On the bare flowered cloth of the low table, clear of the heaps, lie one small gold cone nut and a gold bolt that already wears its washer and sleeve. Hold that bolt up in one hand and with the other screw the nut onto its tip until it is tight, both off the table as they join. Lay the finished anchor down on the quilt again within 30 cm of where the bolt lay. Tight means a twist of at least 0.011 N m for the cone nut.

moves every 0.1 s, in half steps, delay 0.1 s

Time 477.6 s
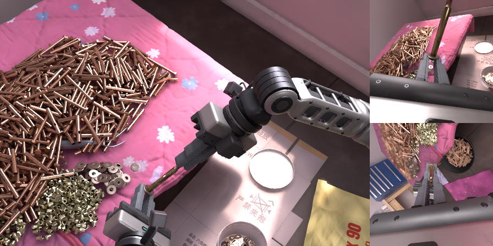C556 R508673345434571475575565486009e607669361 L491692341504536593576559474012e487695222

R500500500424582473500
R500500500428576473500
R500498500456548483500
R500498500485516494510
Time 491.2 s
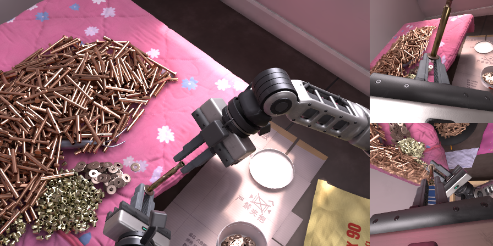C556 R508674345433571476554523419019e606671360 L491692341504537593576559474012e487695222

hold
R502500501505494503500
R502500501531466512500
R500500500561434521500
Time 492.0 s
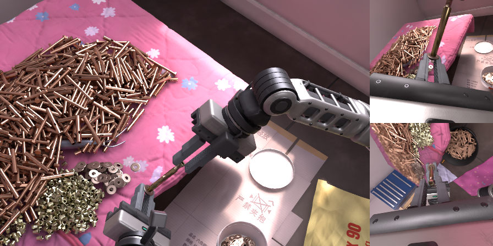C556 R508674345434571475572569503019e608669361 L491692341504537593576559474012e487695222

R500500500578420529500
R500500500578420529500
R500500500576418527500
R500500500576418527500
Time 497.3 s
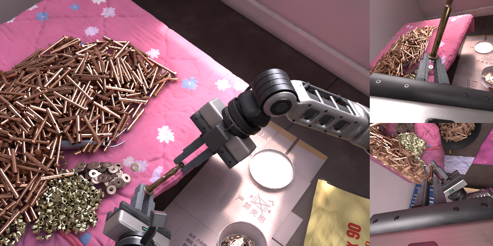C556 R508674345433571476556526422009e606671360 L491692341504536593576559474012e487695222

hold
hold
hold
R500500500506494502500
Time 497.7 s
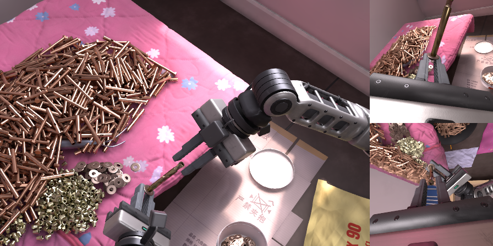C556 R508674345433570475554523419019e606672360 L491692341504537593576559474012e487695222

R500500500533466512500
R500500500561436521500
R500500500573422528500
R500500500575418529500
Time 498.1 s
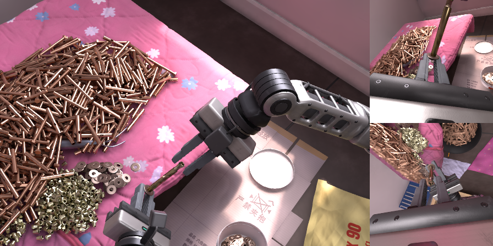C556 R508674345433570476573556461019e607670360 L491692341504537593576559474012e487695222

R500500500576418527500
R499498502578420529500
R500500500578418529500
R500500500576418527500e505486506
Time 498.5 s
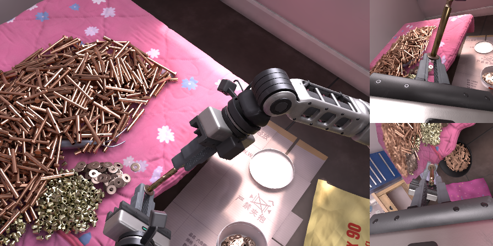C556 R507674345434571476558569544019e608668361 L491692341504537593576559474012e487695222

R500500500576418527500
R500500500576418527500
R500500500576418527500
R500500500575420529500
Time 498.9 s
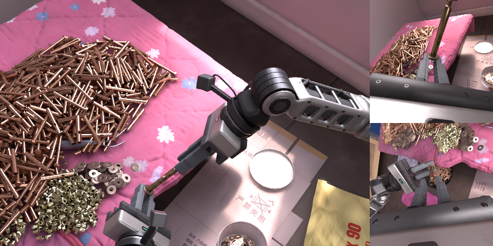C556 R507674345434571475501533594019e608666362 L491692341504537593576559474012e487695222

R500500500575420529500
R500500500578418529500
R500500500578418529500
R500500500576418527500
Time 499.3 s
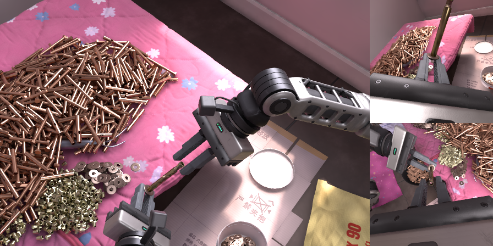C556 R507674345434571476443473578019e609665363 L491692341504537593576559474012e487695222

R500500500576418527500
R500500500578418529500
R500500500577418530500
R500500500575420529500
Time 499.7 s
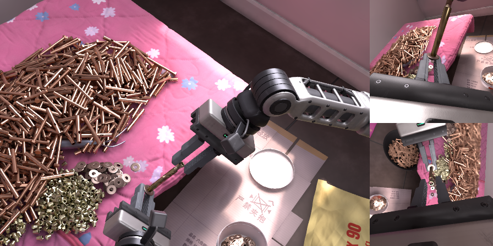C556 R507674345434571476426433505019e610664363 L491692341504537593576559474012e487695222

R500500500576420527500
R500500500578418529500
R500500500576418527500e505488503
R500500500570424525500
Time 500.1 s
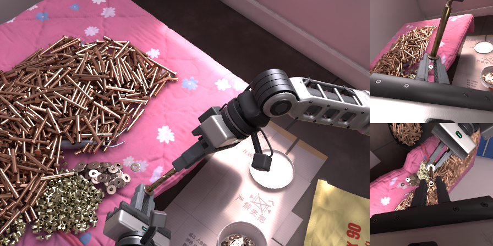C556 R507674345434571476462440429019e610662364 L491692341504536593576559474012e487695222

R500498500544454517500
R500500500515484506500
hold
hold
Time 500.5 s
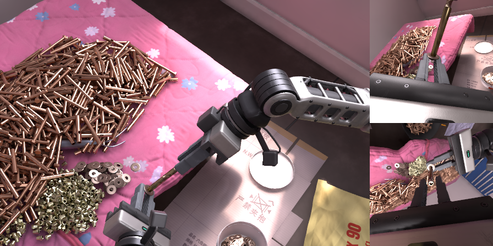C556 R507674345433571476482454413019e611661364 L491692341504537593576559474012e487695222

R502500501500500500480
R500500503494506498500
R500500503468534490500
R500500500439566479500
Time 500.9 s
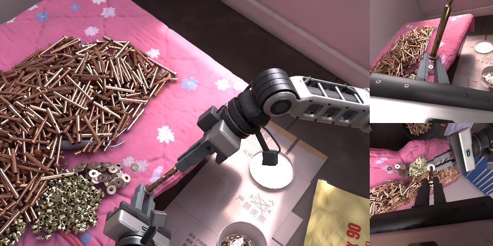C556 R507674345433571476472446421010e611662364 L491692341504537593576559474012e488695222

R500500500427580472500
R500500500425580471500
R500500500424580473500
R500500500424582473500
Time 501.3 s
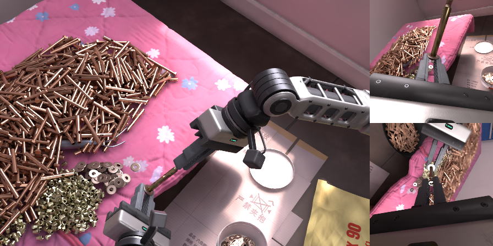C556 R507674345433571476429430490009e610663363 L491692341504536593576559474012e487695222

R500500500423582470500
R500500500422582471500
R500500500424582473500
R500500500424580473500
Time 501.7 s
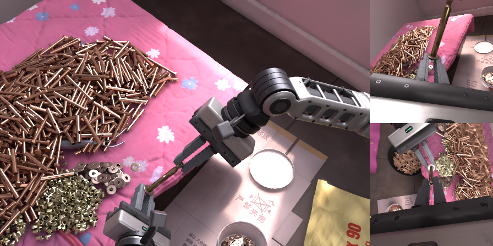C556 R507674345434571476436463568009e609665363 L491692341504537593576559474012e488695222

R500500500424580473500e500500500
R500500500425582471500
R500498500425582471500
R500500500424582473500
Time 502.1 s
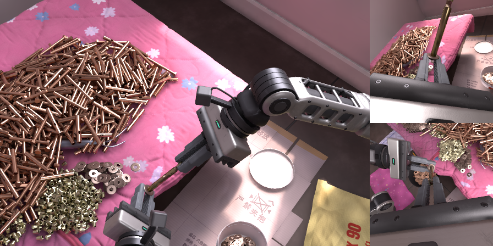C556 R507674345434571476488522597009e609665362 L491692341504536593576559474012e487695222

R500500500424582473500
R500500500424582473500
R500500500424582473500
R500500500424582473500
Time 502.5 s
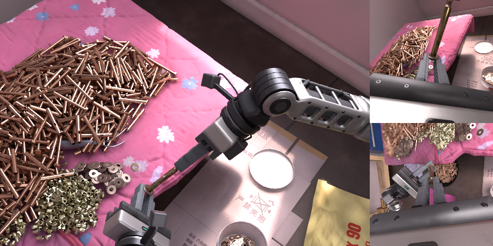C556 R507674345434571476549566557009e608667362 L491692341504536593576559474012e487695222

R500500500424582473500
R500500500422582471500
R500500500422582471500
R500500500424582473500
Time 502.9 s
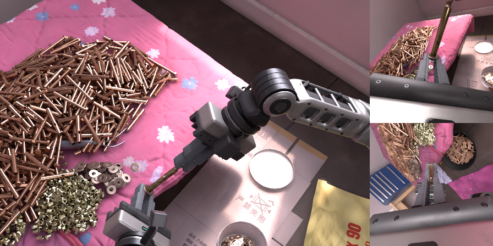C556 R507674345434571475575562476009e607669361 L491692341504537593576559474012e487695222

R500500500424580473500e498504499
R498500499430576475500
R500500500456548483500
R500498500485516494510
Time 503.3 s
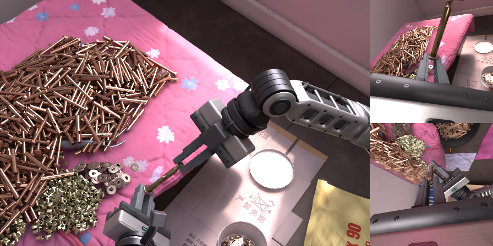C556 R507674345433570476555524420009e607671360 L491692341504536593576559474012e487695222

hold
hold
hold
R500500500505494503500
R500500500532466513500
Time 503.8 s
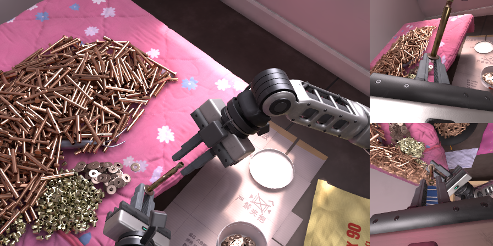C556 R507674345433571476555524420019e607671360 L491692341504537593576559474012e487695222

R500500500561436521500
R500500500575422526500
R500500500575418529500
R500500500575418529500
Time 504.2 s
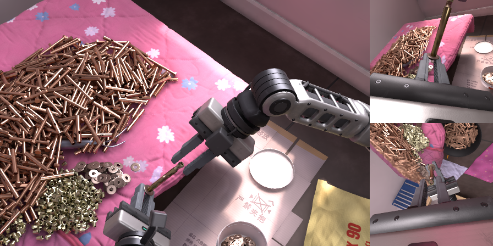C556 R507674345433571476574560471019e607669361 L491692341504537593576559474012e487695222

R500500500576420527500
R500500500578418529500
R500500500578418529500
R500500500576418527500
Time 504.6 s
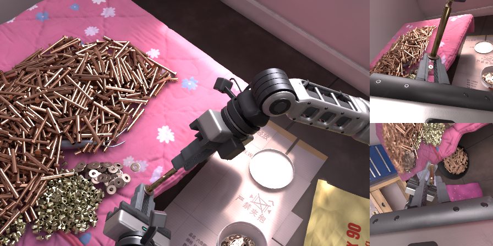C556 R507674345434571475552567553019e608667362 L491692341504537593576559474012e487695222

R500500500576418527500
R500500500576420527500
R500500500576420527500
R500500500576418527500
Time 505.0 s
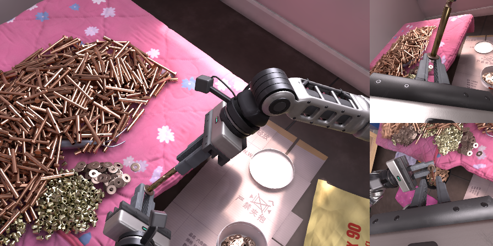C556 R507674345434571476493526596019e608666362 L491692341504537593576559474012e487695222

R502500501576418527500
R502500501577418530500
R500500500577418530500
R498502499576418527500e505488503
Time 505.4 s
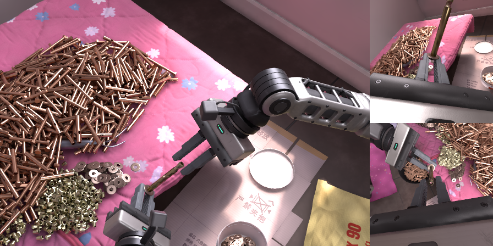C556 R507674345434571476438466571019e609665363 L491692341504537593576559474012e487695222

R500500500576418527500
R500498500576420527500
R500500500576420527500
R500500500578418529500
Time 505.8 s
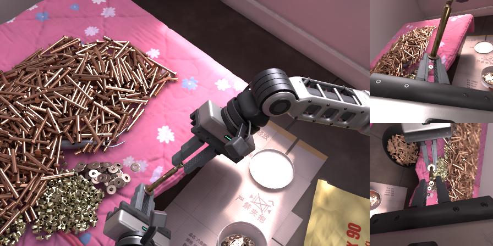C556 R507674345434571476428431495019e610662363 L491692341504536593576559474012e488695222

R502500501577418530500
R500500500575418529500
R500500500570424525500
R498500499544454517500
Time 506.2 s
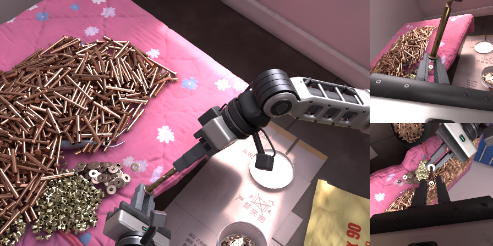C556 R507674345433571476469444423019e611662364 L491692341504537593576559474012e488695222

R500500500515484506500
R500500500
R499498502500500500500
hold
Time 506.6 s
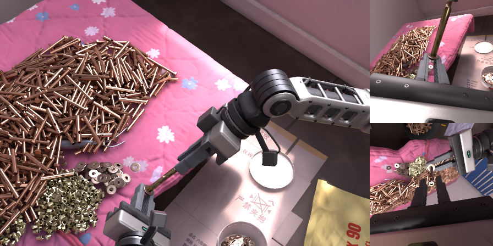C556 R507674345433571476483454413019e611662364 L491692341504537593576559474012e488695222

R500500500500500500480
hold
hold
hold
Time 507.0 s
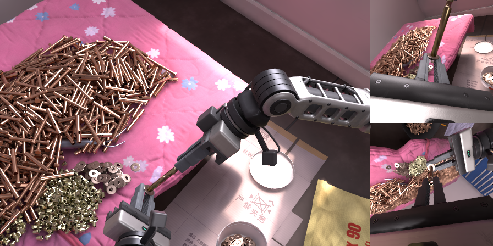C556 R507674345433571476483454413009e611662364 L491692341504537593576559474012e487695222

R502500501494506498500
R500500500468534487500
R500500500440564477500
R500500500428578473500
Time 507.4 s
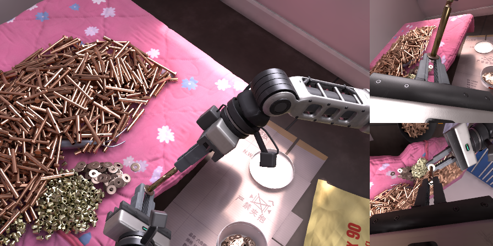C556 R507674345434571476458438433009e610662364 L491692341504536593576559474012e487695222

R500500500424582473500
R500500500422582471500
R500500500424582473500e500500500
R500500500424582473500
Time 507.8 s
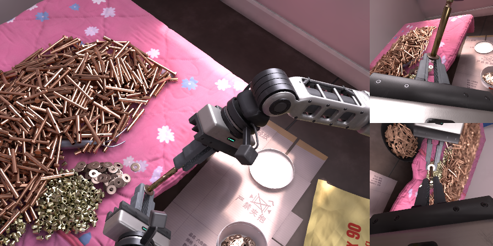C556 R507674345434571476425434511009e610663363 L491692341504536593576559474012e487695222

R500498500424582473500
R500500500424582473500
R500500500424582473500
R500500500424580473500
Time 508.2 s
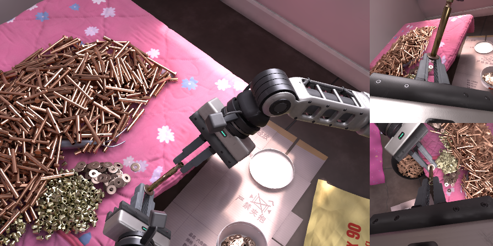C556 R507674345434571476446477581009e609664363 L491692341504536593576559474012e487695222

R498498499424580473500
R498500499422582471500
R500500500422582471500
R500500500424582473500
